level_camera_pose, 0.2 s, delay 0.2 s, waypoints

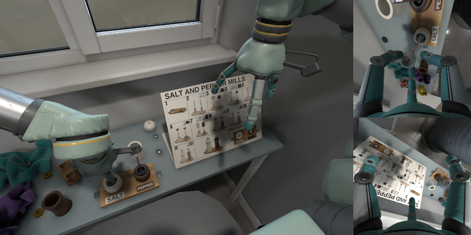R 170 252 317, 0 100 0, -93 0 -36, 142, tips 0 -82 147, 71 41 147, -71 41 147. L -215 415 230, -28 92 28, 65 39 -65, 40, tips 0 28 147, 25 -16 148, -23 -14 147. Base. Head -21 44. Camera 584, 0 70 72, 100 0 0
R542563329500600500407500464142t500500500i500500500m500500500 L446604308472592528565539435040t500500500i500500500m500500500 B500500500 E500500

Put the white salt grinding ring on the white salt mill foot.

L447626307472592528565539434026i494501499m506501499
